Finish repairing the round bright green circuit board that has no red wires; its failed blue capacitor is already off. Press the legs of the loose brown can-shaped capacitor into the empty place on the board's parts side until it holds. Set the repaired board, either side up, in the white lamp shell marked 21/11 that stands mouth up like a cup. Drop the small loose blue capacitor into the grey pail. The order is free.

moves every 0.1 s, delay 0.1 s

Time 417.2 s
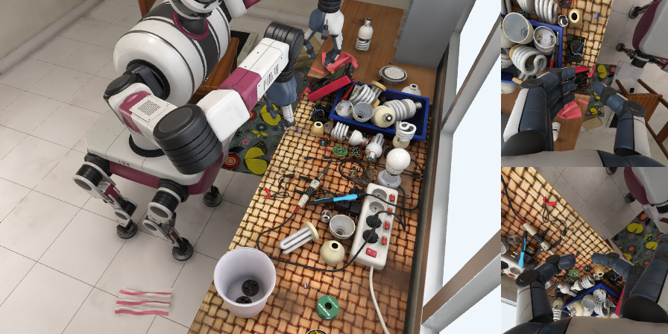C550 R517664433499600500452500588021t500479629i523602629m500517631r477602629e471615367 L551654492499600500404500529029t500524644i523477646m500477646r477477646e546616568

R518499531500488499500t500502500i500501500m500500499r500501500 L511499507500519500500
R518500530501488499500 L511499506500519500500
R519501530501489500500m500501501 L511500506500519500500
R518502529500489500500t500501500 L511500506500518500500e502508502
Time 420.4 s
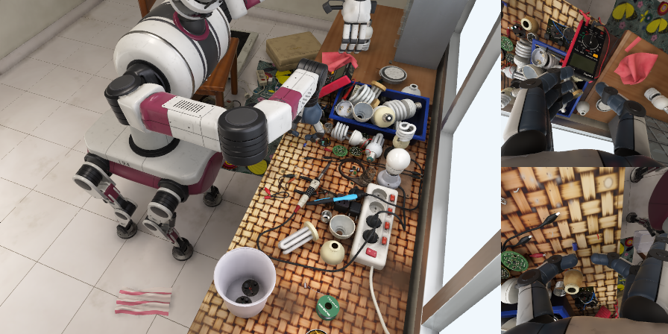C550 R538701452500600500411500545018t500481629i523601630m500517631r477601630e495631385 L573652505500600500503500600034t500527645i523475646m500475646r477475646e546622575

R500506500
R500506500
hold
hold
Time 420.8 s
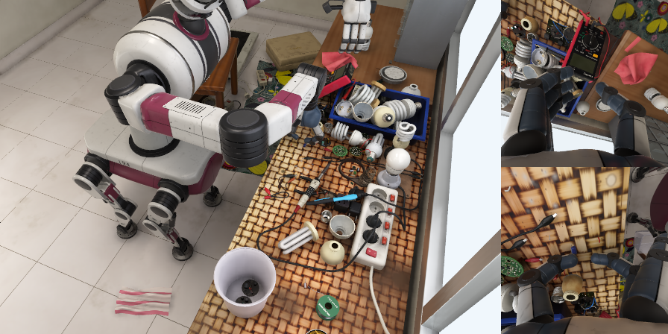C550 R538703452500600500411500545018t500481629i523601630m500517631r477601630e495633385 L573652505500600500503500600034t500527645i523475646m500475646r477475646e546622574

hold
R500502500
R500504500
hold
hold
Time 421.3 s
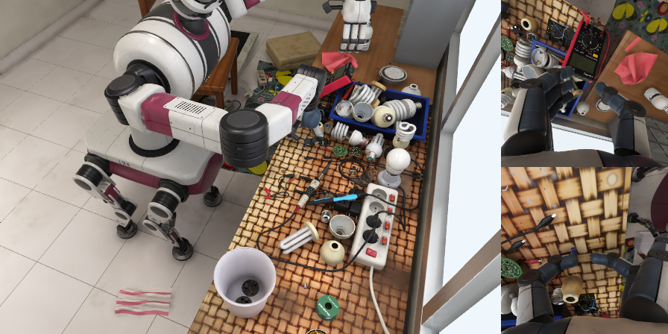C550 R538704452500600500411500545018t500481629i523601630m500517631r477601630e495633385 L573652505500600500503500600034t500527645i523475646m500475646r477475646e546622574

R500501500
R500500500t500504500m500496500
Rm500495500
Rt500504500m500495500
Rt500503501m500495500
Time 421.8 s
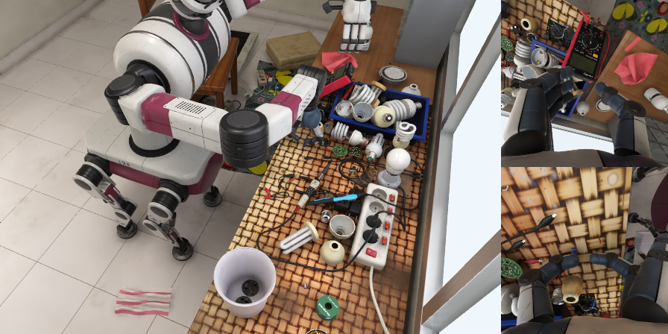C550 R538704452500600500411500545013t500484629i523601630m500514631r477601630e495633385 L573652505500600500503500600034t500527645i523475646m500475646r477475646e546622574

Rt500503501m500495500
Rt500503501m500495500
Rt500504500m500495500
Rt500504500m500495500
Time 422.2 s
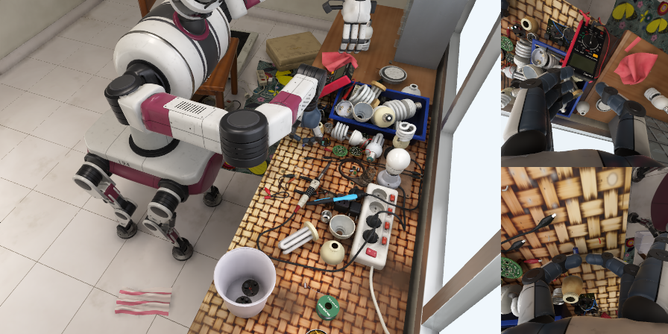C550 R538704452500600500411500545003t500487629i523601630m500509631r477601630e495633385 L573652505500600500503500600034t500527645i523475646m500475646r477475646e546622574

R500500500t500504500
R500494500t500504500
R500487500t500499500m500498499
R500481500t500501499i500499500m500495497r500499500
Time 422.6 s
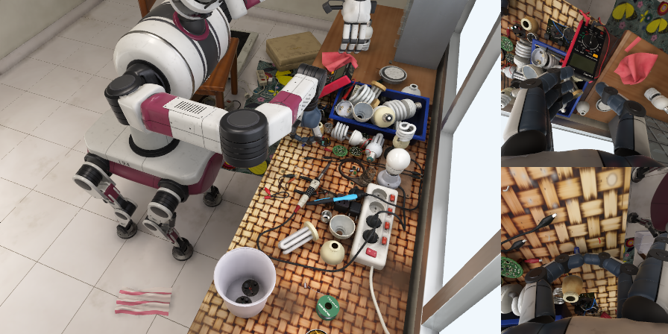C550 R538703452500600500411500545000t500491629i523601630m500506632r477601630e495633385 L573652505500600500503500600034t500527645i523475646m500475646r477475646e546622574

R500480500i500498502r500498502
R500482500i500497502r500497502
R500485500t500502499i500498501r500498501
R500490500i500499501r500499501
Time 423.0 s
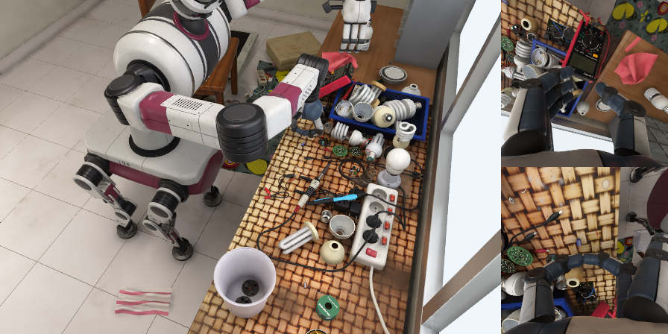C550 R538695452500600500411500545000t500490629i523598633m500504631r477598633e494629385 L573652505500600500503500600034t500527645i523475646m500475646r477475646e546622574

Ri500495503r500495503
Ri500495504r500495504
Ri500497502r500497502
R500501500t500501499i500498501m500497498r500498501
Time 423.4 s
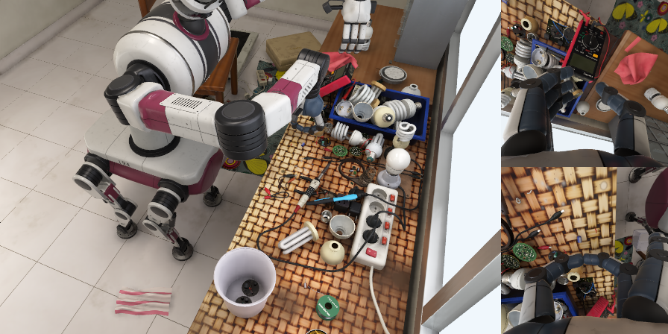C550 R538693452500600500411500545000t500490629i523593636m500504631r477593636e494627385 L573652505500600500503500600034t500527645i523475646m500475646r477475646e546622574

R501505499t500499499i500501499m500501498r500501499
R501510497500501500500t500494500i500506495m500508499r500506495
R501512495500502500500t500491501i500510492m500512500r500510493
R501512495500502500500t500492500m500511500
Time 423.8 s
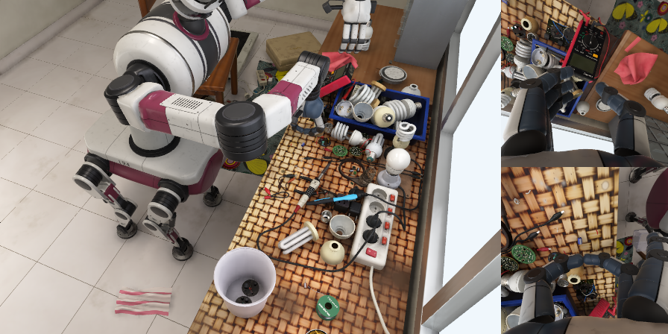C550 R538695451500600500411500546000t500489629i523594636m500506630r477594636e494628385 L573652505500600500503500600034t500527645i523475646m500475646r477475646e546622574

R501512496500502500500t500495500r500505496
R501512496500502500500m500503500r500502498
R501511497i500501499
R501510499e501509499
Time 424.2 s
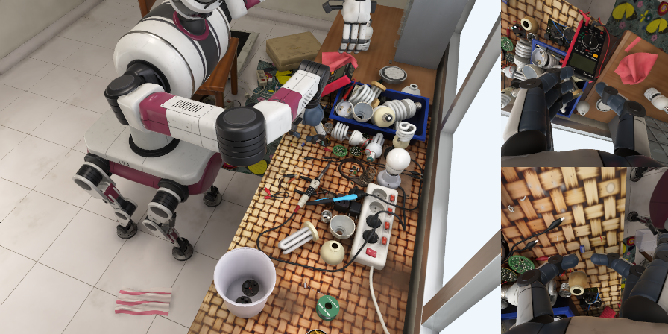C550 R539700449500600500412500548017t500482629i523602630m500517630r477602630e494631384 L573652505500600500503500600034t500527645i523475646m500475646r477475646e546622574

R500510500
R500509500
R500508500
R500507500
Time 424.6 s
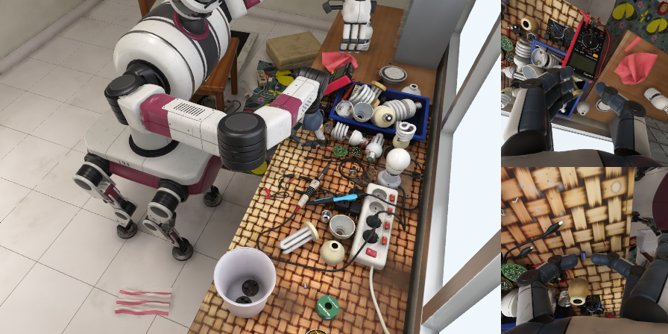C550 R539704449500600500413500549018t500481629i523602629m500517630r477602629e494634384 L573652505500600500503500600034t500527645i523475646m500475646r477475646e546622575

hold
hold
R500501500
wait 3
R500500500t500504500m500496500
Rt500505500
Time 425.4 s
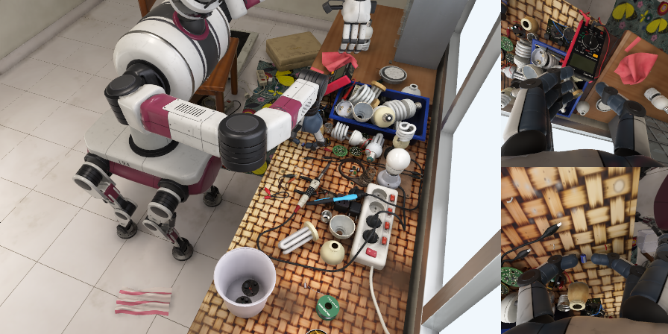C550 R539706449500600500413500549018t500481629i523602629m500517630r477602629e495635384 L573652505500600500503500600034t500527645i523475646m500475646r477475646e546622575

Rm500495500
Rt500504500m500495500
Rm500495500
Rt500503500m500495500
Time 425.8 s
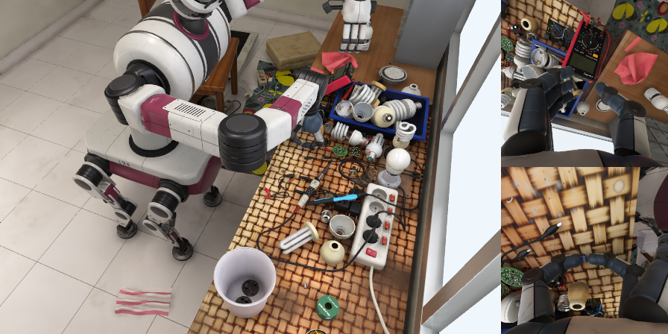C550 R539706449500600500413500549007t500486629i523602629m500511630r477602629e495635384 L573652505500600500503500600034t500527645i523475646m500475646r477475646e546622575

Rt500503500m500495500
Rt500501500m500500501
Rt500500499i500499501m500498498r500499501
Rt500502498i500497503m500496497r500495504
R500500500i500495504r500494505
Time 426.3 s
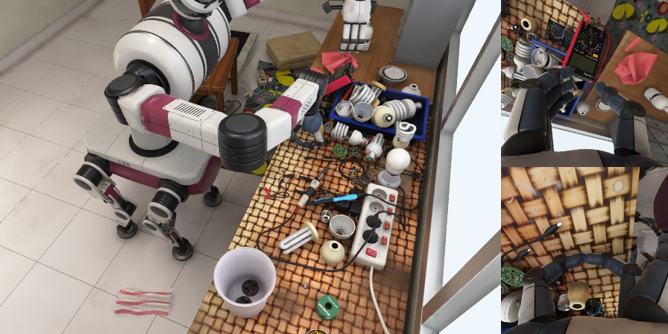C550 R539706449500600500413500549003t500488629i523602629m500509631r477602629e495635384 L573652505500600500503500600034t500527645i523475646m500475646r477475646e546622575

R500493500t500503499i500494505m500495498r500494505
R500486500t500503499i500494505r500494505
R500481500i500494505r500494505
R500480500t500504498i500493505m500494497r500493505
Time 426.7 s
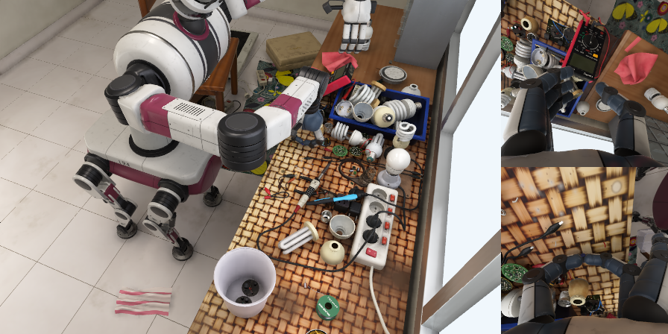C550 R539703449500600500413500549002t500488629i523596634m500508630r477596635e494633384 L573652505500600500503500600034t500527645i523475646m500475646r477475646e546622575

R500482500i500493504r500493504
R500485500i500493504r500494504
R500491500i500493504r500493504
Ri500493504r500493504
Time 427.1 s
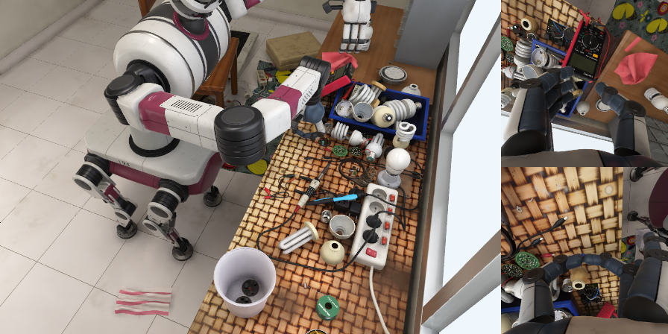C550 R539695449500600500413500549001t500488629i523588640m500507630r477588640e493629384 L573652505500600500503500600034t500527645i523475646m500475646r477475646e546622575

Ri500493504r500496502
Ri500494503r500497501
R500499500r500497501 L500500499500501500500
R499494497500496500500 L500500496500502500500
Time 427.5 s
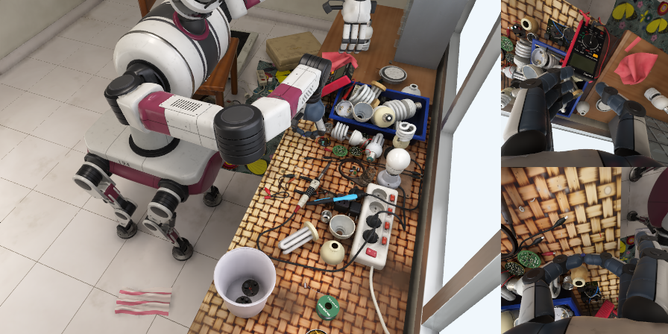C550 R539695449500600500413500549001t500488629i523580644m500507630r477582643e493629384 L573652505500600500503500600034t500527645i523475646m500475646r477475646e546622575

R498487494500492500500i500498501r500497501 L499501492500504500500
R497480491500488500500 L499502490500505500500
R495476488499485500500 L499502489500506500500
R493477482500483500500 L498502486500508500500
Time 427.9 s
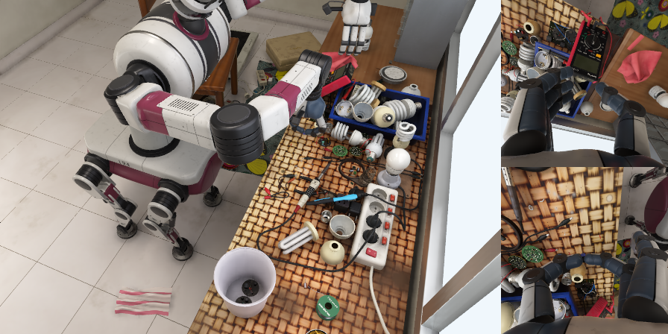C550 R538689447500600500408500539001t500488629i523578645m500507630r477578645e492626382 L573653503500600500508500600034t500527645i523475646m500475646r477475646e546621572

R492482476500482500500 L498503483500509500500e502492487
R490488471500481500500 L498503481500509500500e501491487
R489490469500481500500 L498503481500510500500e502494486
R488491469500482500500 L497503481500510500500
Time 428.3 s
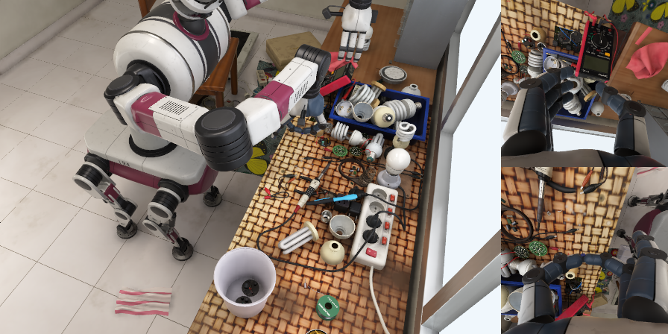C550 R535682437501600500401501514001t500488629i523577645m500507630r477578645e485624375 L573654496500600500520500598034t500527645i523475646m500475646r477475646e547619567

R489492468499482501500 L498503481500510500500
R489492468499482501500 L499503481500510500500
R489492469500482500500e478506481 L498503481499510499500
R488492469500481500500 L497503480499511499500
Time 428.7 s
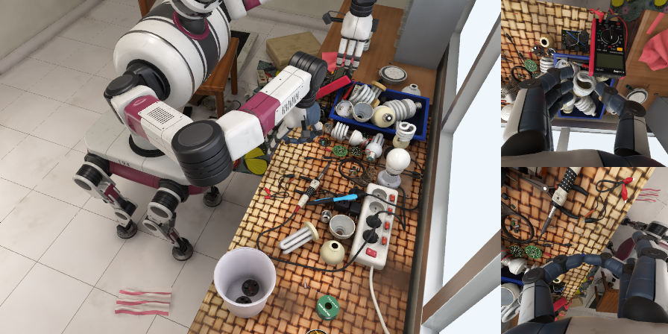C550 R530678424500600500401500487001t500488629i523577645m500507630r477578645e475625366 L572655488500600501535499594034t500527645i523475646m500475646r477475646e549618560

R489492468500481500500 L498503480500511500500
R489491468500482500500 L498502481500510500500
R488492469499482501500 L497503481500510500500
R488492469499482501500 L498503481500510500500
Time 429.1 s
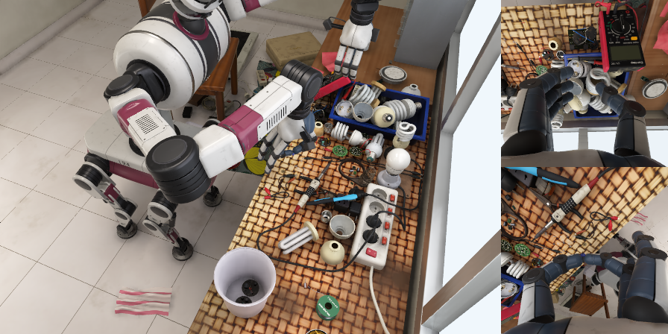C550 R525674410501600501408501460001t500488629i523577645m500507630r477578645e465627358 L571656479500600500549500587034t500527645i523475646m500475646r477475646e550618553

R489492468500482500500 L498503480500510500500
R489491468500481500500 L498503480499510500500e502503483
R488491469499481500500 L498503481499511500500e502504483
R489492469499482500500 L499503481500511500500e501504482
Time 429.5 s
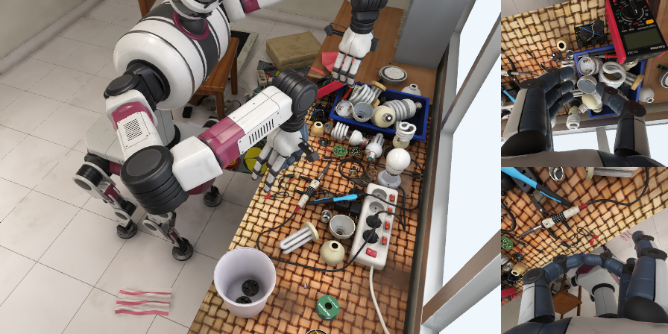C550 R520671397500600501423501437001t500488629i523577645m500507630r477578645e455628353 L569657471500600500561500579034t500527645i523475646m500475646r477475646e550618546

R489492468500482500500 L498503480500510499500
R489492468500482500500 L497503480500510499500
R488492469499481500500 L498503481500510500500
R488494468499481500500 L498503481500510500500
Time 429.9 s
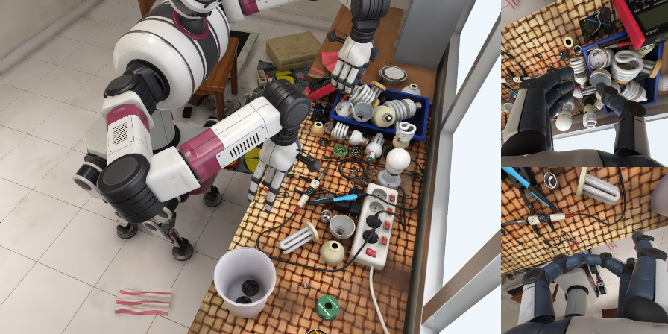C550 R515667384500600501442501418001t500488629i523577645m500507630r477578645e445629350 L569659463500600500573500568034t500527645i523475646m500475646r477475646e550619538

R488496468500482501500 L498504481500510500500
R489498468500482501500 L498504481500510500500
R489500468499481500500e485509496 L498504481499510500500
R488501467499481500500 L498507481499509500500
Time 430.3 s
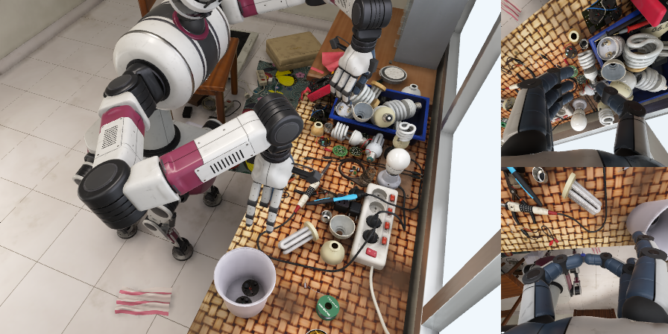C550 R510665370500600501467501406001t500488629i523577645m500507630r477578645e437631348 L568660455500600501582500557034t500527645i523475646m500475646r477475646e549619530

R488501467500482500500 L498512482500508499500
R488501468500482500500 L498519484500506499500e501513486
R488501468499482500500 L498523486500505500500
R489501468499481500500 L499526489
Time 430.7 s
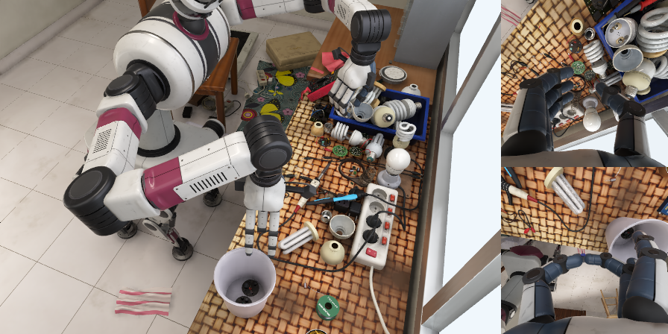C550 R505665356500600501493501400001t500488629i523577645m500507630r477578645e430634347 L567665447500600500588499547034t500527645i523475646m500475646r477475646e549622523

R488501468500481500500 L499526490500502500500
R488501468500482500500 L499526492
R489503468499482500500 L499525493
R490509472499482500500 L500522495
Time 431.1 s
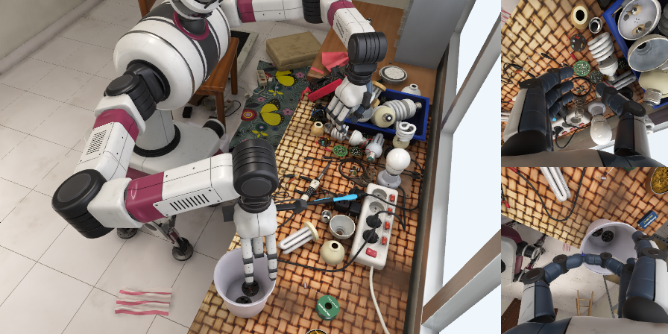C550 R500666342500600501521501402001t500488629i523577645m500507630r477578645e425636346 L566676442500600501590500543034t500527645i523475646m500475646r477475646e549627519

R491514478499483500500 L499517496e501510498
R494514484499487500500 L499514497e501510499
R497512490500491500500 L500512497e501508499
R499507495500495500500 L500508498
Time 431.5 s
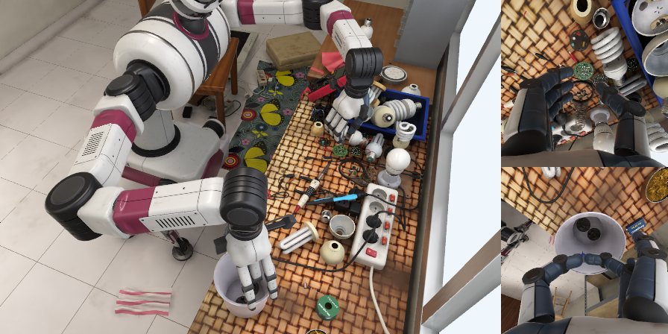C550 R496671333500600500543500410001t500488629i523577645m500507630r477578645e422637346 L566684441500600501590500543034t500527645i523475646m500475646r477475646e550632518

R499503498
hold
hold
Rt500503499m500496498 L500510499
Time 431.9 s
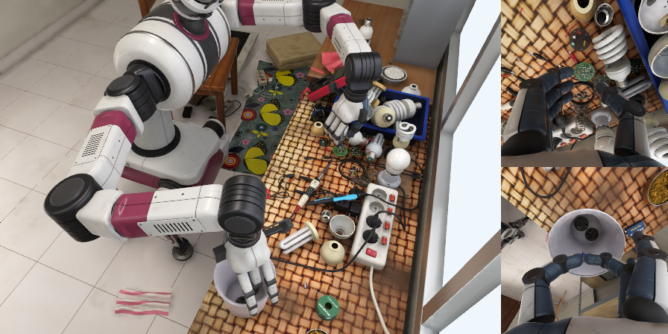C550 R495672331500600500547500412001t500488629i523577645m500507630r477578645e421638346 L566686440500600500590500543034t500527645i523475646m500475646r477475646e550633518

Rt500501499m500498499 L500519499
Rt500499500m500501500 L499523500
Rt500497500m500502500 L500522500
Rt500496500m500504500 L500517500
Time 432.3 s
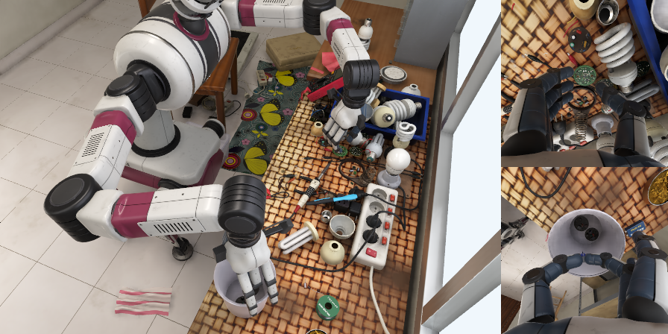C550 R496673331500600500547500412002t500488629i523577645m500508630r477578645e421638346 L566692440500600501590500543034t500527645i523475646m500475646r477475646e550635518

Rt500493500i500509495m500509500r500509495 L500511500e501509501
Rt500495500i500514492r500517491 L500507500
R501500500500501500500i500517490 L500506500
R501500500500504500500i500513491r500512492
